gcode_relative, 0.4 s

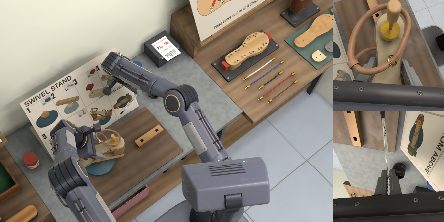R 637 -246 947, -20 -33 -92, 96 13 -26, 5. L 527 10 926, -21 -45 -86, -90 43 0, 52. Base. Camera -161 325 2590, 35 -32 -88, -62 -78 4

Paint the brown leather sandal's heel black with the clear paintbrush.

T1 G91 G1 X-23.5 Y64.7 Z-14.6 A11.6 B9.4 C-6.5 S0.0
T2 G91 G1 X0.0 Y0.0 Z0.0 A0.0 B0.0 C0.0 S32.5
